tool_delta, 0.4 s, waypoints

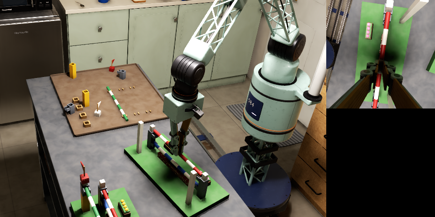R 138 985 1146, 0 100 0, -80 0 -59, 11. Base. Camera 1122, 5 58 82, 100 -9 0

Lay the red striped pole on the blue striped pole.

R500500508500500500489 B500500500
